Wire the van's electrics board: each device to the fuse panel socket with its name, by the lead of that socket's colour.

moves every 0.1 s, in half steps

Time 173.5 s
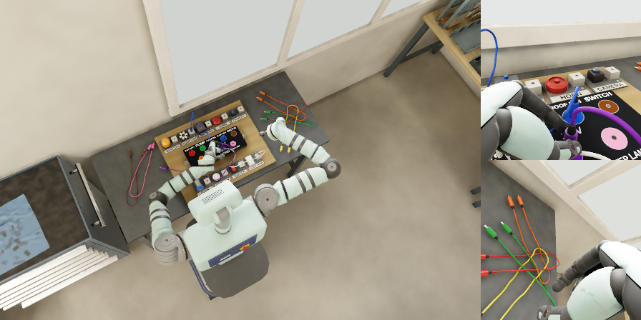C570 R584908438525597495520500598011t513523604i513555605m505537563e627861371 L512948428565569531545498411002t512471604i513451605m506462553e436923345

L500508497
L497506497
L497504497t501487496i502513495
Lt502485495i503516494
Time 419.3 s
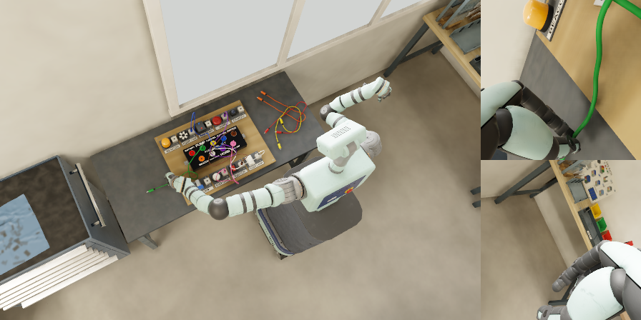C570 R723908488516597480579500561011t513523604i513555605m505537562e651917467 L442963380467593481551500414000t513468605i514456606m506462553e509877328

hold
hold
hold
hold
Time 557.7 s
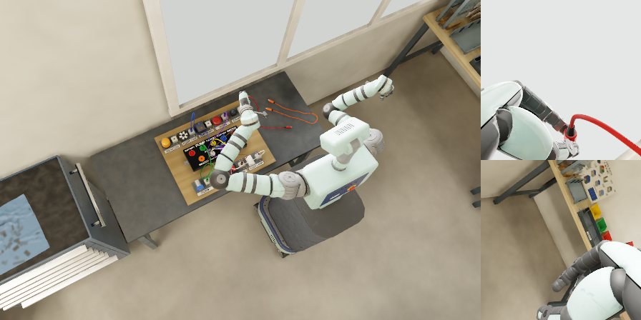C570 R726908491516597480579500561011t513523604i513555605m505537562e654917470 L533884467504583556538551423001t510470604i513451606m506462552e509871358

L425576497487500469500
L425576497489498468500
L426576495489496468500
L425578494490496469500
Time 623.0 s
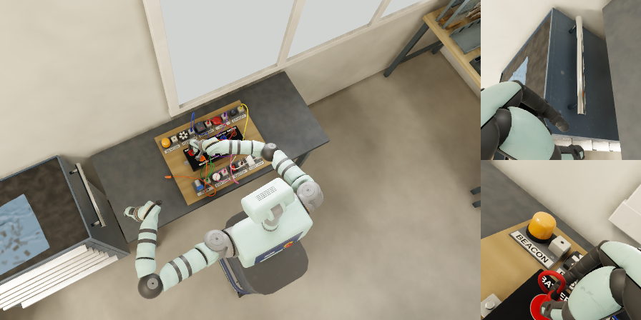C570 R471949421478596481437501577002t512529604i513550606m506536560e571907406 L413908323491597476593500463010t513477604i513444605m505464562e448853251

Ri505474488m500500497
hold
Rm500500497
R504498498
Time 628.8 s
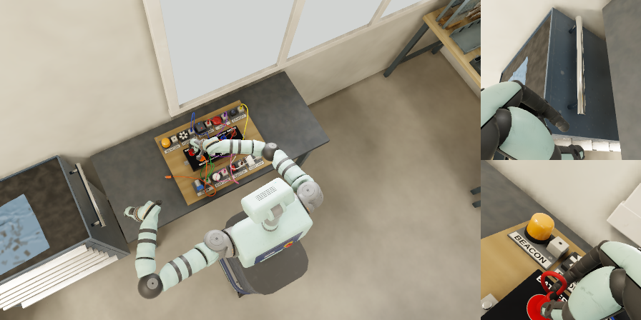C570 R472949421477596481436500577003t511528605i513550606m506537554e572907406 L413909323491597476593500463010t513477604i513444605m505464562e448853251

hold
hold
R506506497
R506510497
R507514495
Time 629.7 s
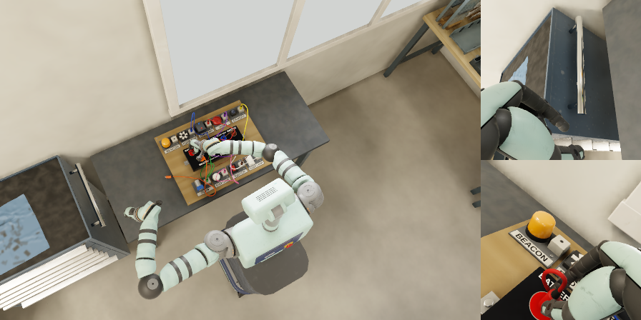C570 R472950421476595481436499577003t512529604i513551606m506538553e572908406 L413908323490597476593500463010t513477604i513444605m505464562e448853251

R506526497
R507524498
R507524498
hold
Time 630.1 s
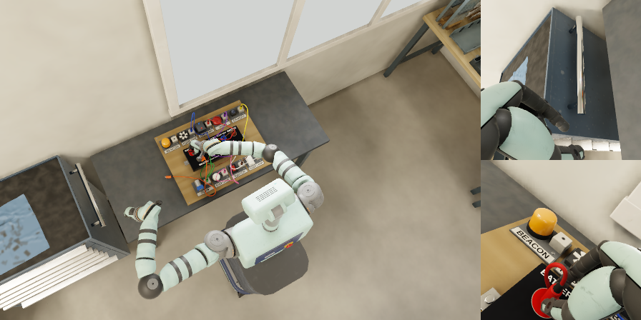C570 R472952421476595482436499577002t514530604i513552606m506538553e572909406 L413909323490597476593500463010t513477604i513444605m505464562e448854251

hold
hold
R504510498
R504506498
R504500498
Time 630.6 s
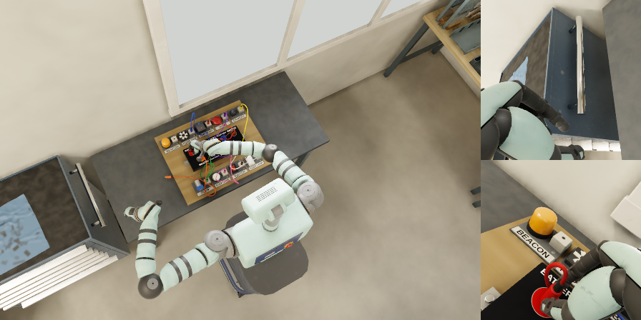C570 R472952421477595481436500577002t514531604i513552606m506538553e572909406 L413909323491597476593500463010t513477604i513444605m505464562e448854251

R504496498
hold
hold
Rt502521491
R504498498t501514495i503480492m500500502
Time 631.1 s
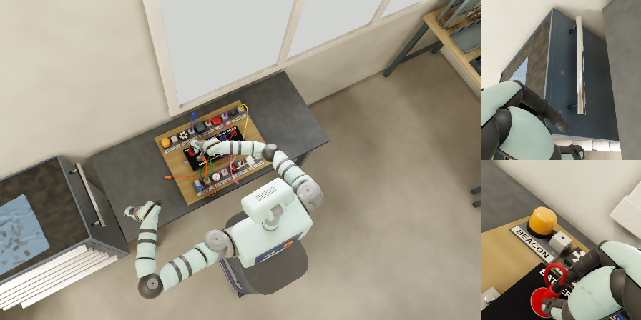C570 R472952421477596481436500577002t513530604i513552606m506538553e572909406 L413908323490597476593500463010t513477604i513444605m505464562e448853251

Rt500500499i501495497m500499504
Rt499491501i500505499m500498507
Rt499490501i500506499m499499507
Rt499490501i500505500
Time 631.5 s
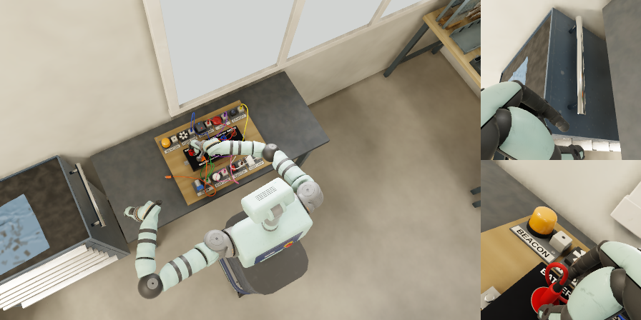C570 R472952421477596481436500577012t512522605i513557605m505536560e572909406 L413908323491597476593500463010t513477604i513444605m505464562e448853251

Rt500495500i500504500
Rt500499500i500501500m500500502
Rm500500501
Ri500499500
R503496500
R509488502
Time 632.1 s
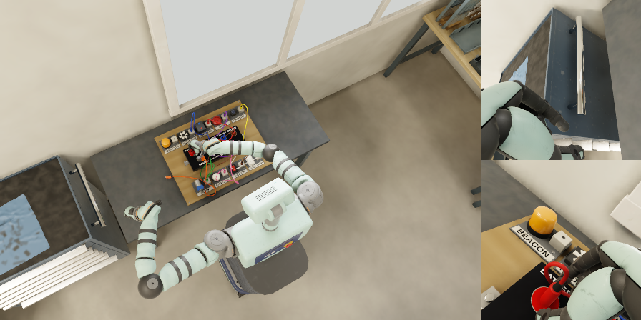C570 R472952421478596481436500577015t512520605i513559605m505536562e572909406 L413908323491597476593500463010t513477604i513444605m505464562e448853251

R513478506
R516464509e511480515
R518450513
R515440511
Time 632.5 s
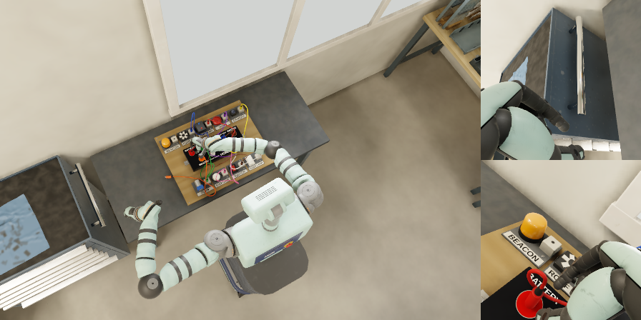C570 R475945423477596481436500577015t512520605i513559605m505536562e575905409 L413908323490597476593500463010t513477604i513444605m505464562e448853251

R513438506
R510442504
R504450501
R503460500
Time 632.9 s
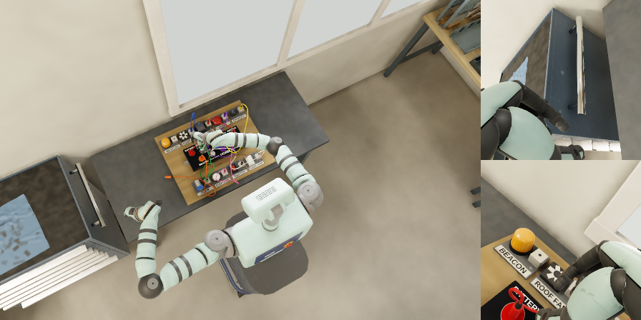C570 R476933425477596481436500577015t512520605i513559605m505536562e576899412 L413908323490597476593500463010t513477604i513444605m505464562e448853251

R503474500
R503486500
hold
R504496498
hold
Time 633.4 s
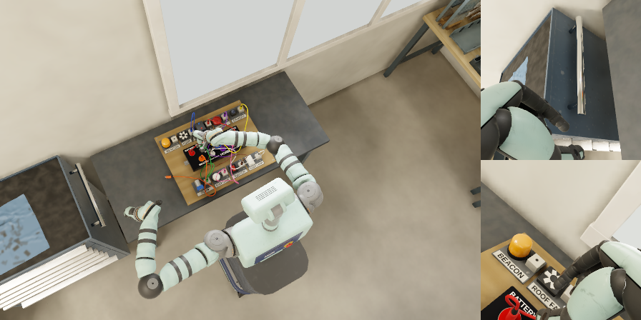C570 R476930425477596481436500577015t512520605i513559605m505536562e576898412 L413908323491597476593500463010t513477604i513444605m505464562e448853251

R507496498t500503500i500497500 L504496501
R524494500t500504499i500496499 L512502516497506500500
R547492505t501512497i501489497m500500498 L520508537496514502500
R575488509500502500500t500503499i500497499m500501500 L531516564494524503500
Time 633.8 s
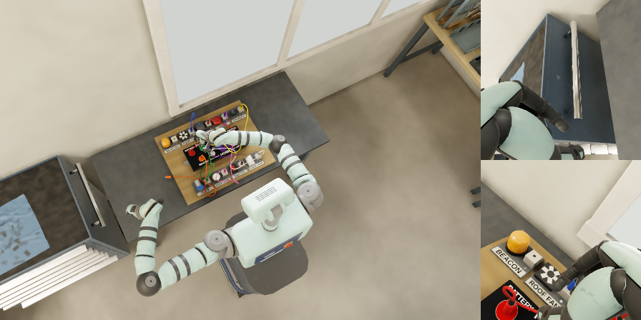C570 R481929425477596481436500577008t513525604i513554604m505536562e581898414 L415910327489596475591500458010t513477604i513444605m505464562e445854254

R600484512501506499500t501508498i501492498m500500499 L542524584490534505500
R611482512504512493500t499495502i499504502m500500501 L549528595490540508500
R614482511505516488500t500501500i500499500e585476523 L550528597490542508500
R612482510505518488500t499494501i499505501m500500501e584470517 L549528595492542509500
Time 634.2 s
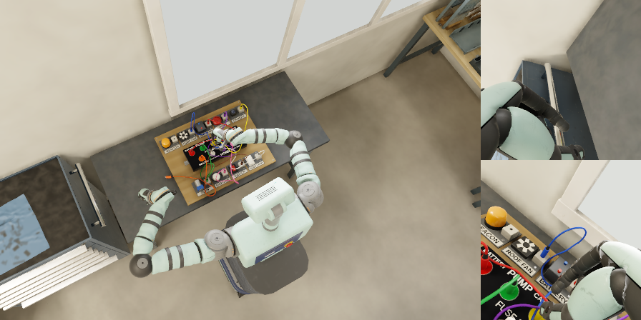C570 R504926428480597486443500582005t513527604i513552605m505536562e601897420 L424916347477593472575499434010t513477604i513444605m505464562e436861271

R614480509505520488500t500496501 L549528595492542509500
R612480510506522487500 L549528595495542509500
R614482511506522487500i500502501 L550532597496544510500
R614482511505520486500 L548538593495544512500e496540588
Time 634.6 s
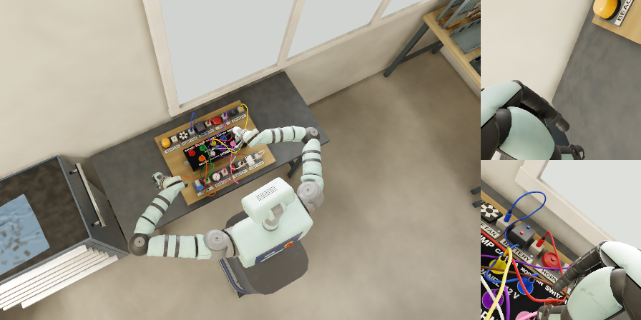C570 R529922430486599494457499590011t513523605i513555605m505537562e620889421 L434923369462590477550499413010t513477604i513444605m505464562e431870292

R614482511504520487500 L544548586495542512500
R614480511504522487500 L537566572498542511500
R611480512504522487500 L531584555498542511500
R611480512503520484500 L519588533499538510500
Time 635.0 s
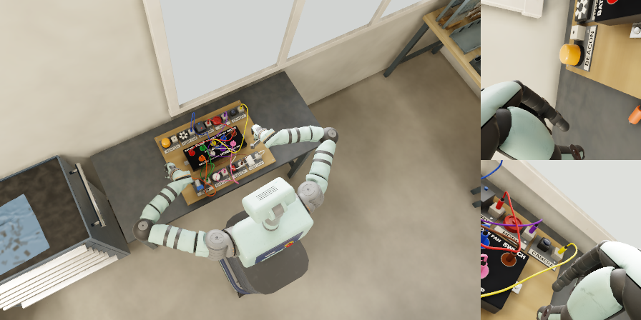C570 R554919433494600499472500596011t513523605i513556606m505537562e638880416 L443938386449585488520499402010t513477604i513444605m505464562e432881306

R611482512503520484500 L509584514500530508500
R611482512502522486500 L504564501502518504500
R614480511502522486500 L501542496501508501500
R614480511501522484500 L498520496
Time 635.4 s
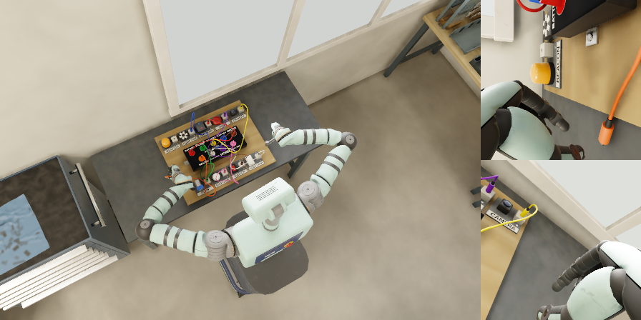C570 R579916435504600501487500599011t513523605i513556606m505537562e656870406 L444953389444583496506499400010t513477604i513444605m505464562e433890307

R612482513499522486500
R611482514501522487500
R612482513501522484500
R611482512499520486500
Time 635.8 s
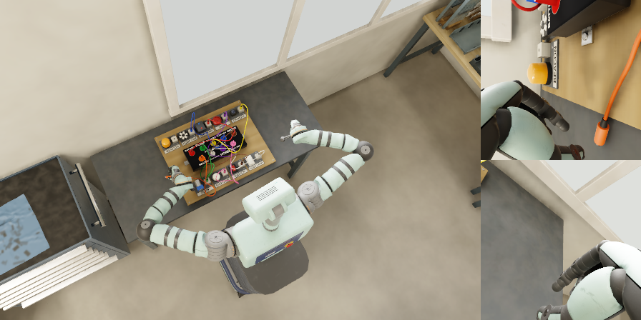C570 R604912438515599499503500600011t513523605i513556606m505537562e668860390 L444954388444583497505500400010t513477604i513444605m505464562e433891307

R608482512499520486500
R603482512499520486500
R591484510499516489500
R570488507500512492500
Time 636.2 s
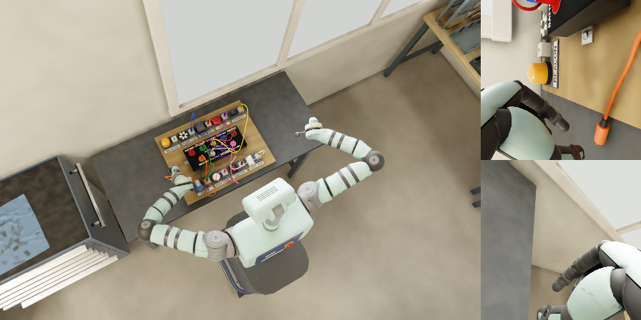C570 R627909441523597496517500599011t513523605i513556606m505537562e673851376 L444954388444583497505500400010t513477604i513444605m505464562e433891307

R545490503500508494500
R523494502
hold
hold
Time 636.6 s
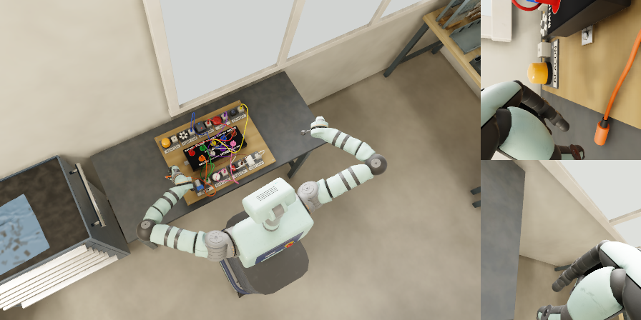C570 R633908442525597495521500598011t513523605i513556606m505537562e673849373 L444954388444583497505500400010t513477604i513444605m505464562e433891307

hold
R500496497
hold
R498496496 L499498499
R497496497 L497498497
hold
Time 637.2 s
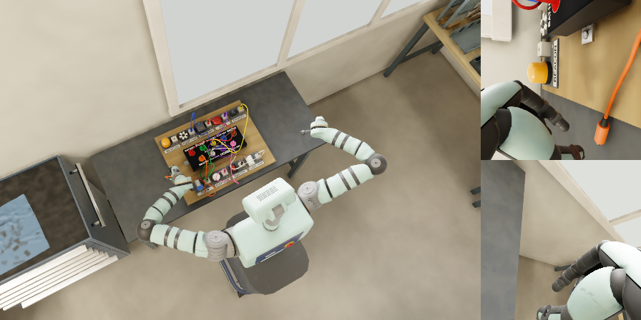C570 R633908442525597495521500598011t513523605i513556606m505537562e673849373 L443954388444583497505500400010t513477604i513444605m505464562e433891307

hold
hold
L500508500501502501500
L501520501500502503500e502510510
L501532501500502503500e505516513
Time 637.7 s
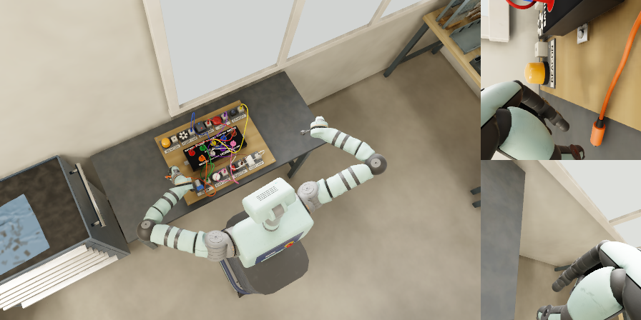C570 R633908442525597495521500598011t513523605i513556606m505537562e673849373 L443956389443582497505500400010t513477604i513444605m505464562e433892307

L500538500502504504500
L499532499
L501524499
L501512499
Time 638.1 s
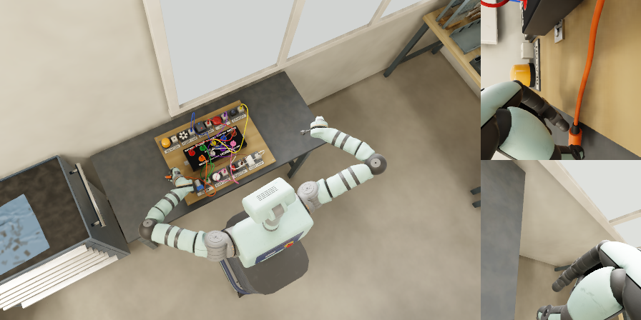C570 R633908442525597495521500598011t513523605i513556606m505537562e673849373 L443964389442581499503500400010t513477604i513444605m505464562e434896308

L500504497
L500500497
hold
hold
Lt500498500i500502500
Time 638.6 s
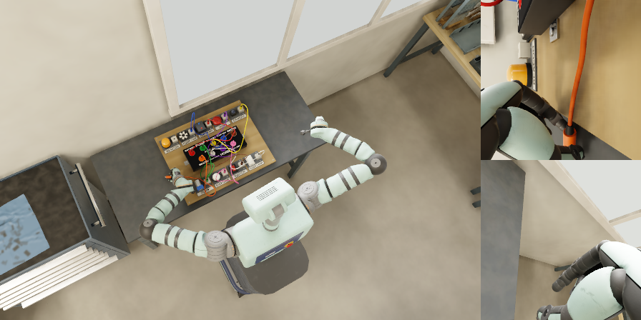C570 R633908442525597495521500598011t513523605i513556606m505537562e673849373 L443965389442581499503500400010t513476604i513444605m505464562e434897308

Lt500495500i500505500
hold
Lt500496500i501505500
Lt500496500i501505500
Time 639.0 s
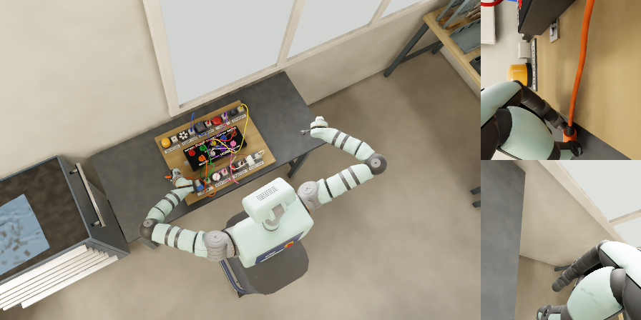C570 R633908442525597495521500598011t513523605i513556606m505537562e673849373 L443965389442581499503500400003t513472605i513449606m505464562e434897308

Lt500499500i500501500
Lt501492497i501508497
Lt502484494i503516493m500500497
Lt502478491i504522490
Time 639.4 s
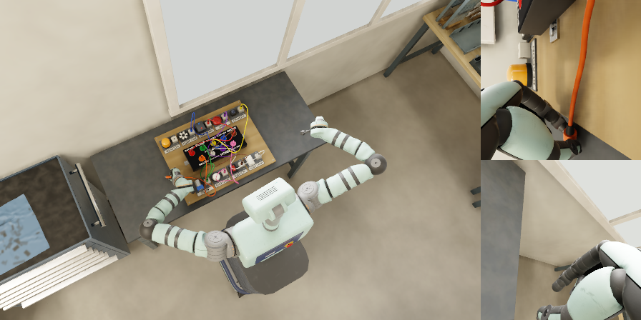C570 R633908442525597495521500598011t513523605i513556606m505537562e673849373 L443965389442581499503500400001t513471604i514451605m505463560e434897308

L501490499t502479491i503520491
L501482499i503521491m500500497
L500472497t503479491
L500462497m500500497
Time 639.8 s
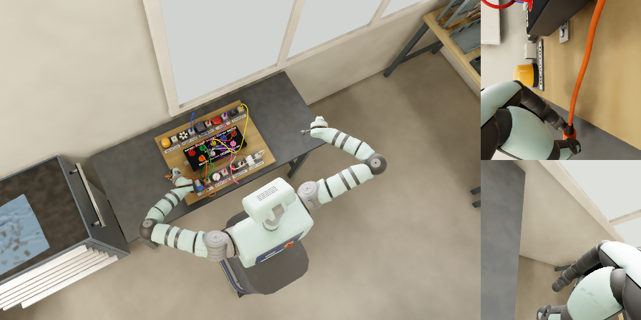C570 R633908442525597495521500598011t513523605i513556606m505537562e673849373 L443960389442581499503500400000t513470604i513451605m505463557e434895308

L500452497
L499448499i504521490m500500498
L499454499
L501466499m500500498
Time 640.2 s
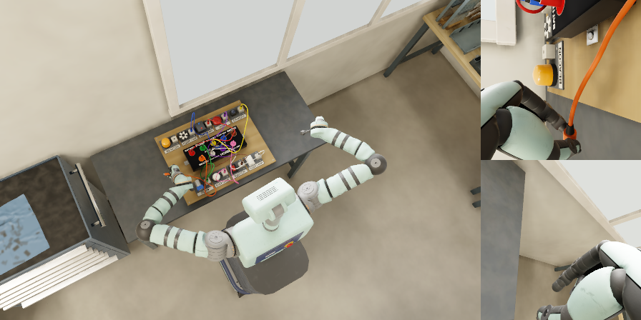C570 R633908442525597495521500598011t513523605i513556606m505537562e673849373 L443951389442581499503500400000t513470604i514451605m505463555e433890306

L501482499
hold
Lm500499499
hold
L500494497499498499500
